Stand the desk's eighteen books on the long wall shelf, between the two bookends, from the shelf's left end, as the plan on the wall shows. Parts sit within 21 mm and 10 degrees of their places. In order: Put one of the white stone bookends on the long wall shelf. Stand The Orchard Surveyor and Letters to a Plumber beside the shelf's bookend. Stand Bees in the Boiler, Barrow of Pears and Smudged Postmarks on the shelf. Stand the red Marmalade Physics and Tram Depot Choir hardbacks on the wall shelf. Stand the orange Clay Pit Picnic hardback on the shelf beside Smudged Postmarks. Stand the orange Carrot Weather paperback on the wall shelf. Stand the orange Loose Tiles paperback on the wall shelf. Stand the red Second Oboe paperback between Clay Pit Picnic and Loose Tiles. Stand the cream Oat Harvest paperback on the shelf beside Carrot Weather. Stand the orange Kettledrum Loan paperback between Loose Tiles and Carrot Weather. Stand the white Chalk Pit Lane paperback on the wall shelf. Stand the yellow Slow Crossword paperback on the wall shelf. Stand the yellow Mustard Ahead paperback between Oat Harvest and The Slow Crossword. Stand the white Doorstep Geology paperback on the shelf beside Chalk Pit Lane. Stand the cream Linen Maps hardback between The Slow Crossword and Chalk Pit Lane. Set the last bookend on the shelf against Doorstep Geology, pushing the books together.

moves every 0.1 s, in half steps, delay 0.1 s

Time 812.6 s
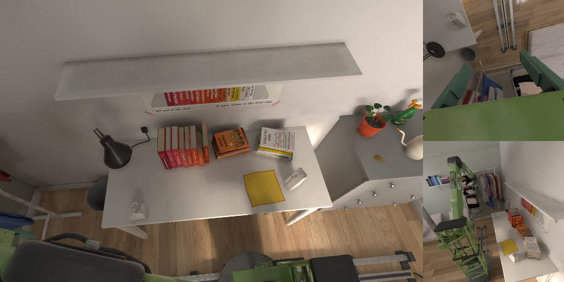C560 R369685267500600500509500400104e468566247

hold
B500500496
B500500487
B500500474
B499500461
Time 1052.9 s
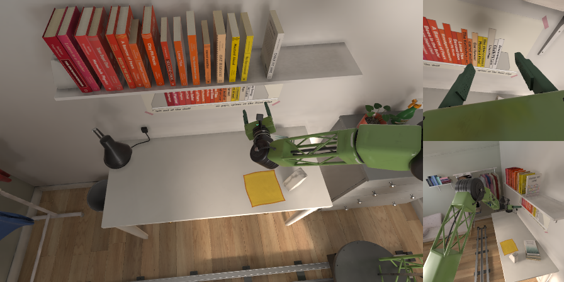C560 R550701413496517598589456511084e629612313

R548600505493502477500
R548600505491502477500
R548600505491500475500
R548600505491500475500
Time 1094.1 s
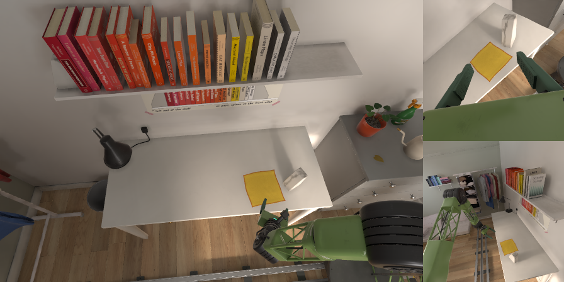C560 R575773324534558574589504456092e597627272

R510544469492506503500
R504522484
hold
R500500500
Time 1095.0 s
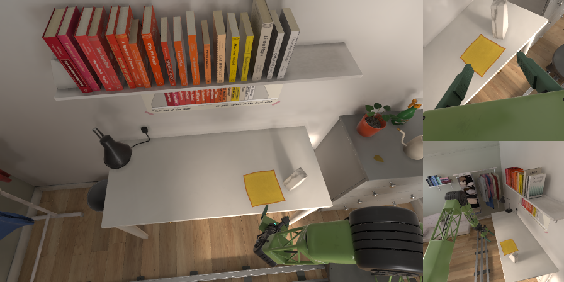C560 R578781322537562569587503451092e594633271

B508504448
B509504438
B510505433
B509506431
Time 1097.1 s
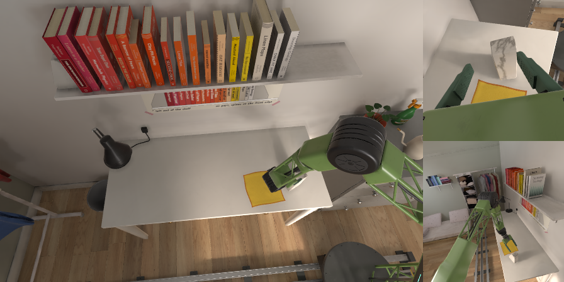C560 R611797375561568542556501417092e601643332

R494538473495504503500
R498520486
hold
hold
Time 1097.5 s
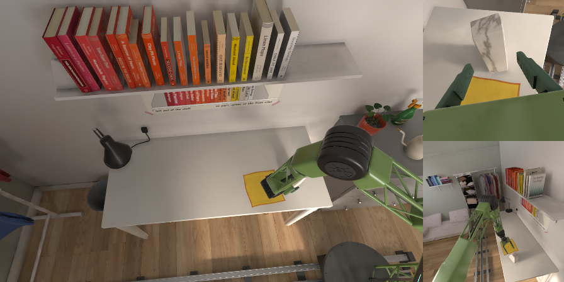C560 R610806368560571537553500415092e597649331

hold
hold
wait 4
R498500500
hold
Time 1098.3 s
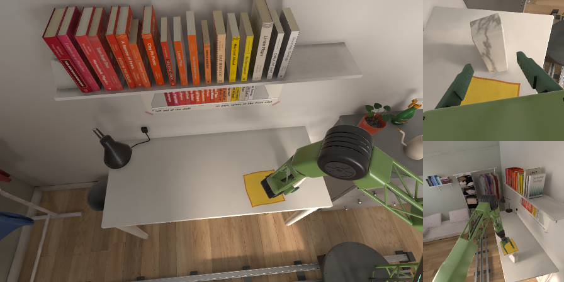C560 R610806368560571537553500415092e597649331

hold
hold
R511514508500502500500
R524530516
R535544523
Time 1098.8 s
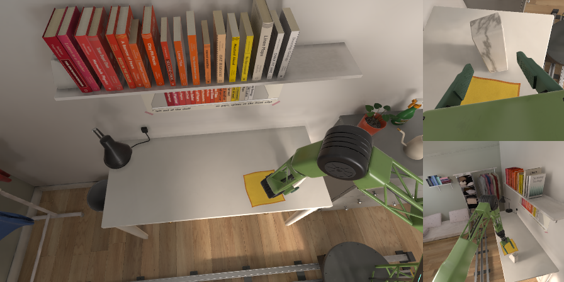C560 R610807369560571537552500415092e597650332

R541550526
R543552526
R543552526500502500500
R531540521
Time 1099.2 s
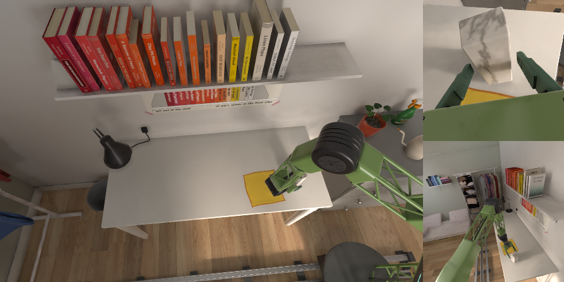C560 R619817374561571536552500415092e598659340

R522526515
R511512508
hold
hold
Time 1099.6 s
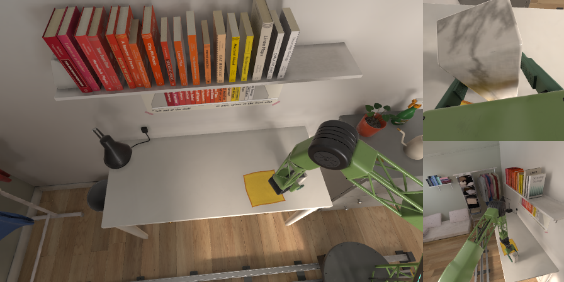C560 R624824378561571536551500414092e599664346

R500500500500500500460
R500500500500500500460
R500500500500500500460
R500500500500500500466
hold
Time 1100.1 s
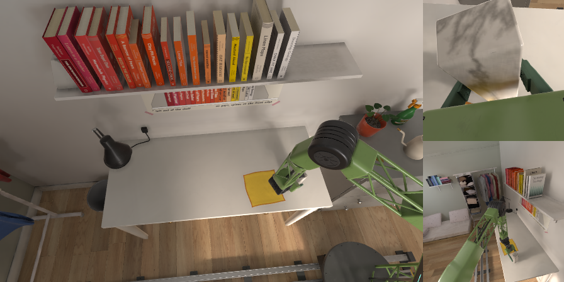C560 R624824378561571536551500414071e599664346

hold
R498500500
hold
hold
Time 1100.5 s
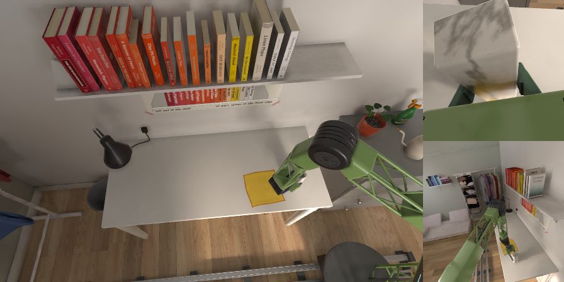C560 R624824377561571536551500414060e599664346

hold
R500478500
R501454496500502500500
R502432484500512500500
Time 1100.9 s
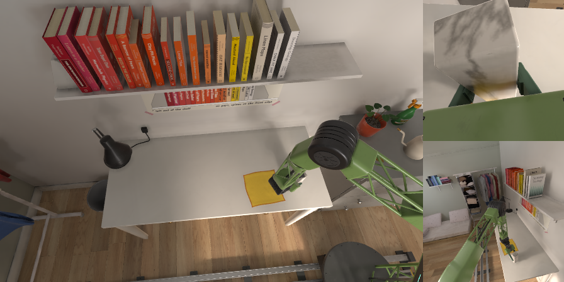C560 R624823377561571536551500414060e600663346

R504420470500520500500
R506422460500528500500
R509426453500536500500
R508432455500538498500
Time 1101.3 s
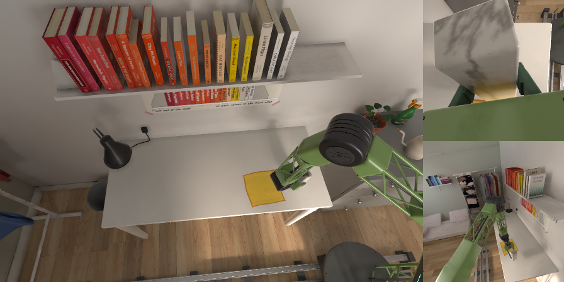C560 R625808372565571527539500408060e603650342

R508430459500538498500
R507428463500538500500
R505426466500540500500
R504424472500540498500
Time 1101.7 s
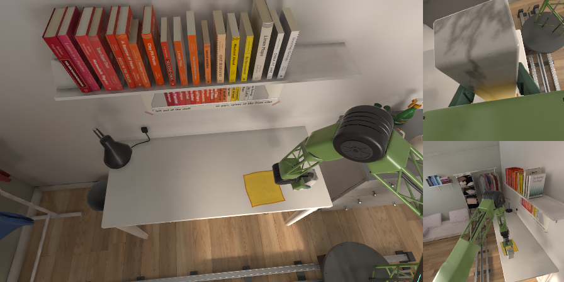C560 R627794363570571508511500401060e609638341

R501422478498538498500
R500420484500538500500
R500420486500538500500
R498420488500538500500
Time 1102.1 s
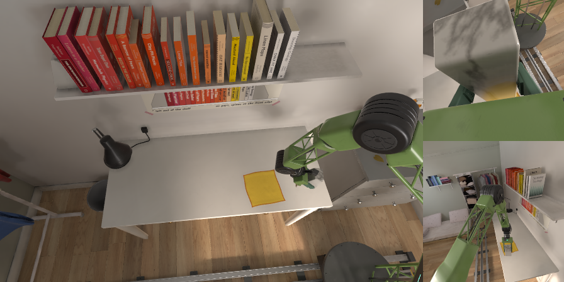C560 R628779357569571487482500402060e617626341

R497420490500538500500
R497418490498538500500
R497418490498540500500
R493418491500540498500
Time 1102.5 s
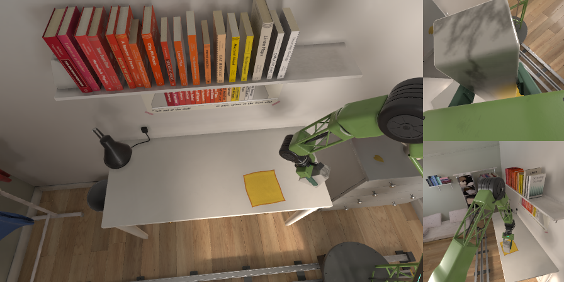C560 R627763354563571468455500410060e628614343

R493420491500538498500
R489420492500538500500
R487420492498538500500
R485420494498538500500
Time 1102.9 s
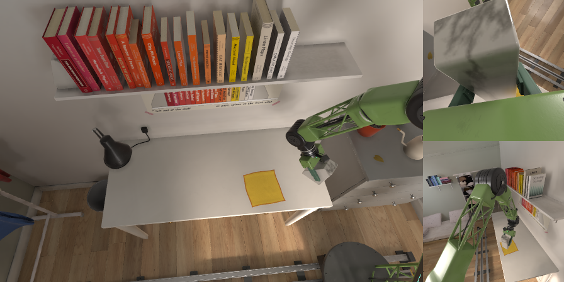C560 R626747352551571452432500427060e639603342

R480420495500538500500
R478420497500538500500
R474420496498538500500
R472420498498540500500
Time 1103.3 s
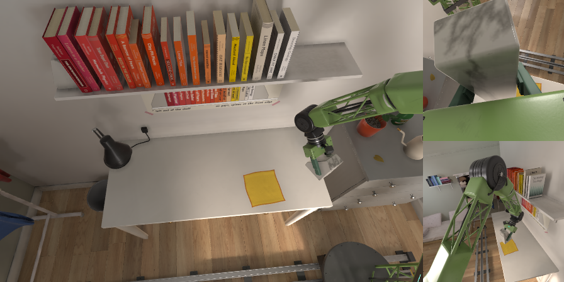C560 R622731351536571439414500449060e650594341

R472422500500540500500
R472420498500538500500
R470422498498538500500
R470422500498538500500
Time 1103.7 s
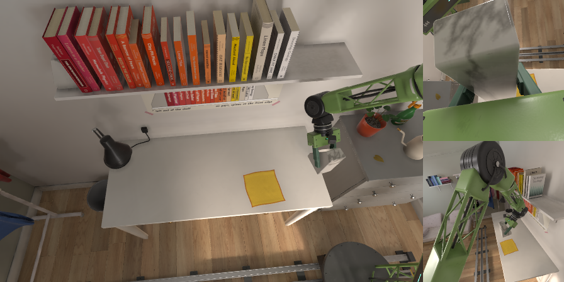C560 R615715350517571432403500476060e659585337

R471420504500538500500
R471420502500538500500
R471420502500538500500
R471422504500538500500
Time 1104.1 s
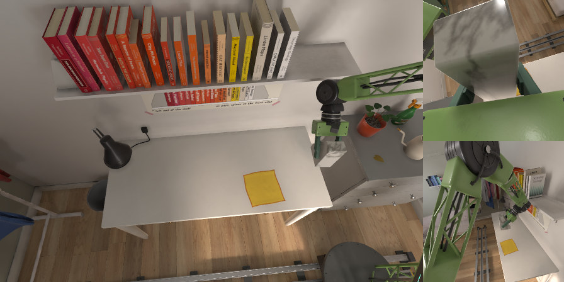C560 R609699350497571429400500504060e668577332

R471422508500540502500
R472426514500540502500
R473430522498538500500
R473436531498538500500
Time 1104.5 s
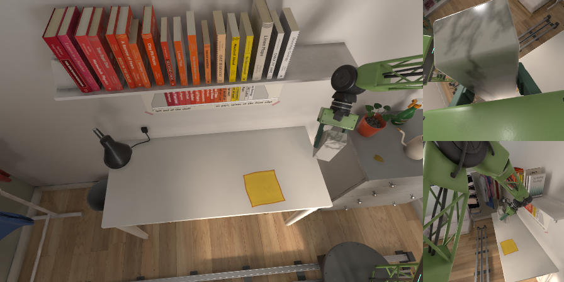C560 R602685351477571433406500533060e678569325

R474440539500538502500
R477444547500538502500
R476448555500538500500
R475454563500538500500
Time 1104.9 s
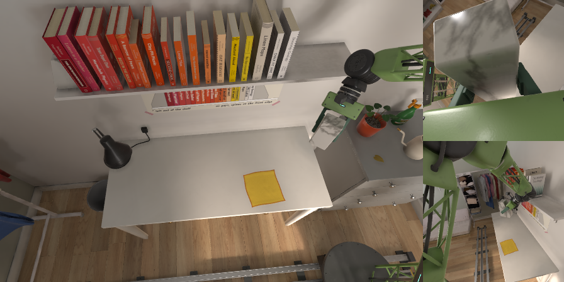C560 R597673359459570442419500558060e684565321

R476456567500538502500
R480458572500540502500
R479460574500540500500
R479460574502538500500
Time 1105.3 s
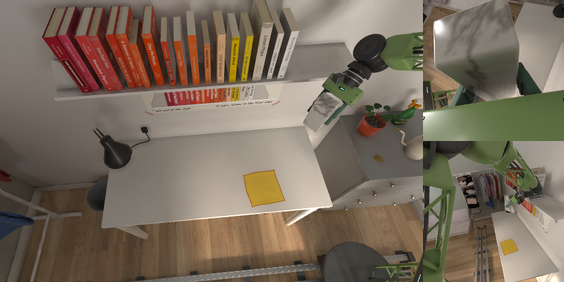C560 R591665374444570456438501579060e688564321

R479460574502538500500
R481458574500540502500
R481458574500540502500
R484460572502538500500
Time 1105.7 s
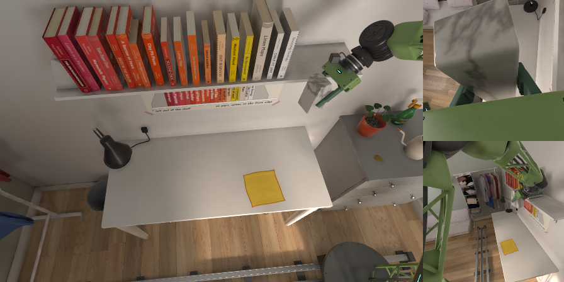C560 R587658389434571474463501593060e690564322

R484462568502534500500
R489468551500526502500
R493474535500518502500
R497484518500510500500
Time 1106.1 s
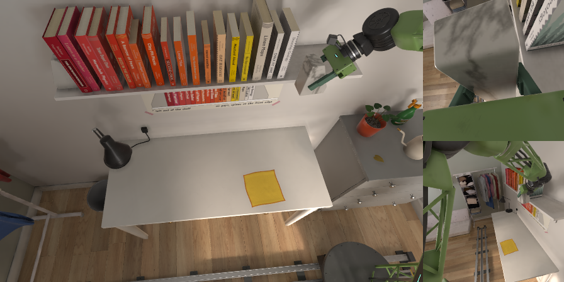C560 R583652403430571490487501599060e690564322

R501488506502504500500
hold
hold
hold
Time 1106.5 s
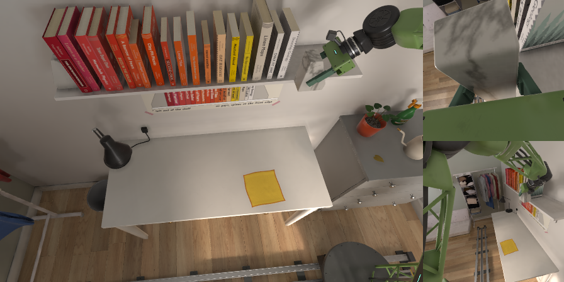C560 R583651406430571494491500600060e690564322

hold
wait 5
R501494522
R499496550
R496502582
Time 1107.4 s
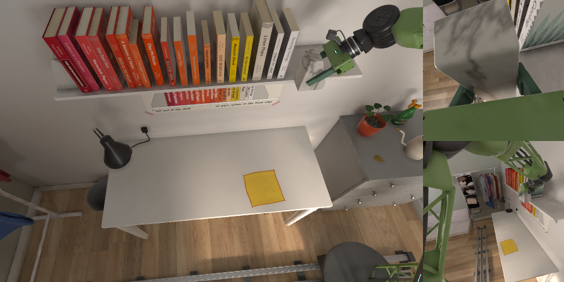C560 R582651407430571494491500600060e690564323

R496502600
R497502607
R496504600
R495510576
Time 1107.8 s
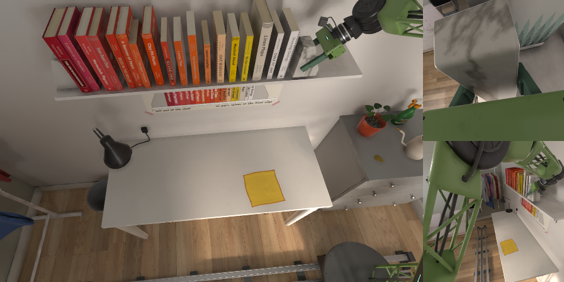C560 R581652428430571493491500600060e685573338

R495516548
R493516519
R486516502
R467506493
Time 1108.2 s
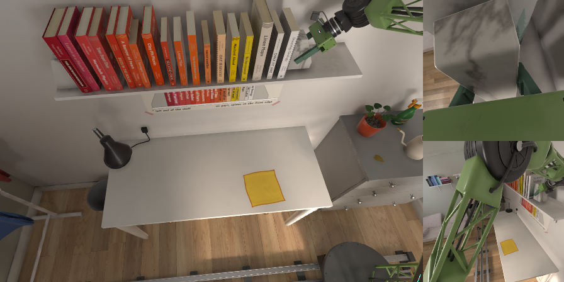C560 R580657440430571494491500600060e682581348

R447498492
R434496493
R433496490
R431494490
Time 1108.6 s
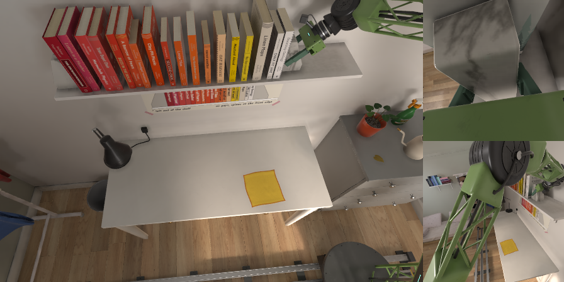C560 R569659439430571494491500600060e676585350

R431496490
R431496490
R429496490
R429496490
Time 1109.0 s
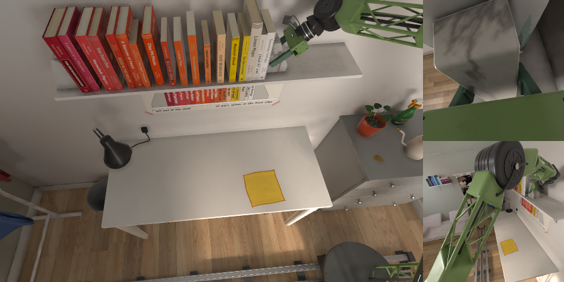C560 R555659438430571494492500600060e667590351

R429496490
R429496490
R427496490
R427496490
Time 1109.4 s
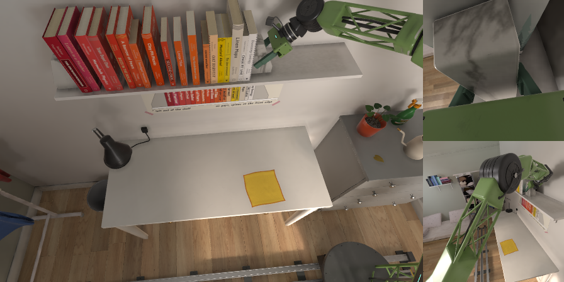C560 R540659437430571494492500600060e658597352

R427496490
R427496490
R427496490500500502500
R427496490
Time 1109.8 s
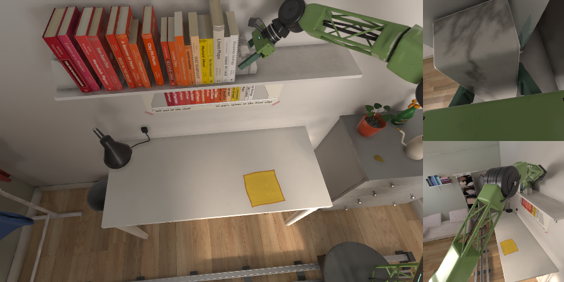C560 R525659436430571494492500600060e648606354

R425496489
R431496488
R439498489
R447500490
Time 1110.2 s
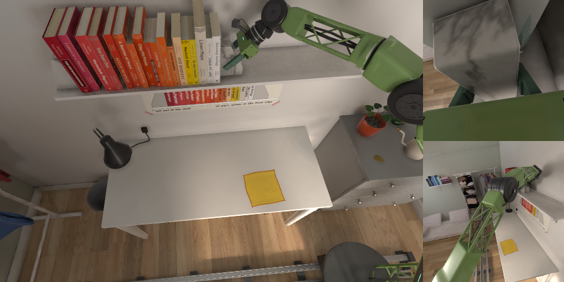C560 R512659435430571494492500600060e638617356

R453500491
R457502492
R459502492
R467502491
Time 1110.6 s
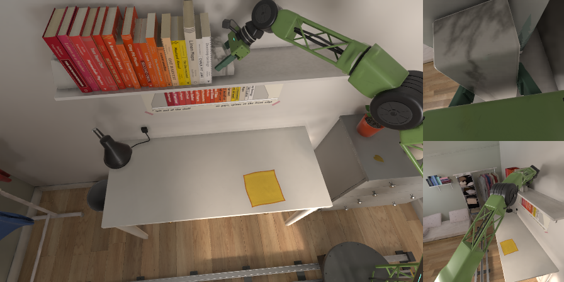C560 R504659434430571494492500600060e631625358

R477502493
hold
hold
R492500497
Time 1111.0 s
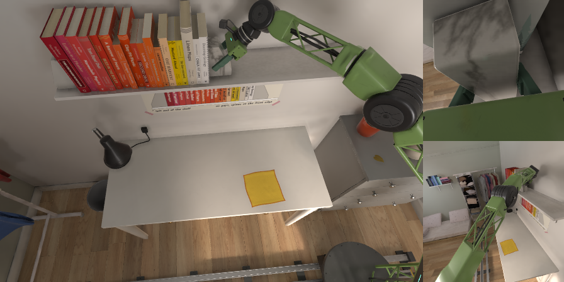C560 R502659434430571494492500600060e630628359

R500502502500498502522
R500502502
R500502502
hold
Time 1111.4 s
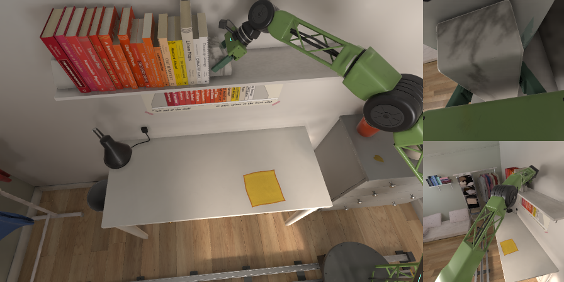C560 R502659433429571494491500600073e630628358

hold
hold
R502500500
hold
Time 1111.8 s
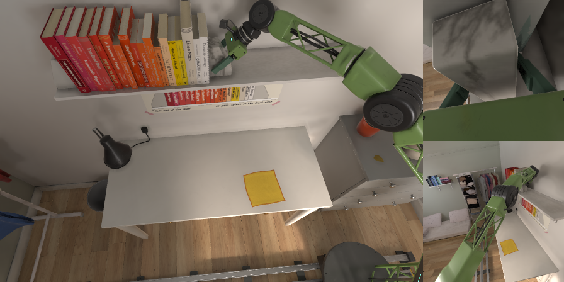C560 R502659434429570494491500600082e630628359

R504496501
R516484500
R530466502
R546442504
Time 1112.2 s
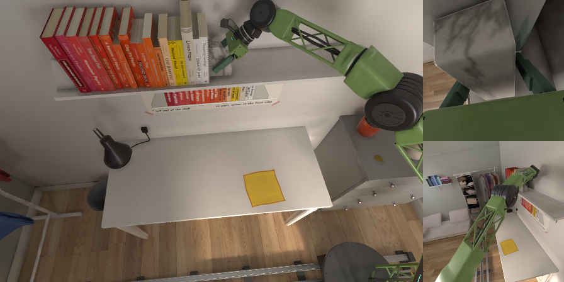C560 R504658434429570493491500600082e631626359

R552430505
R551430499
R544436488
R533458466
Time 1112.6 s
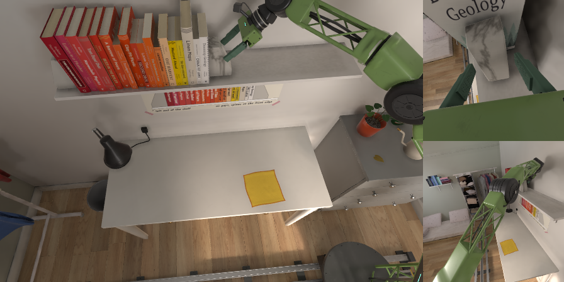C560 R514644435429570494491500600082e639616357

R528474443
R524482417
R522490404
R520496400
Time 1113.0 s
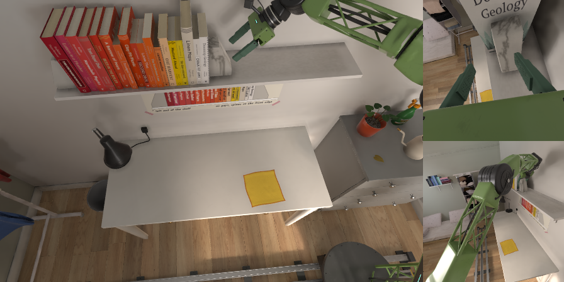C560 R521637423429570494491500600082e647599346

R522496402
R522494402
R522494402
R520494404
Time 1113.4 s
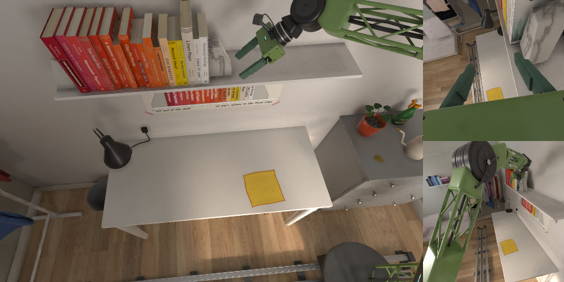C560 R525636401429570494491500600082e656582329

R518496414
R513498435
R510498457
R505500480
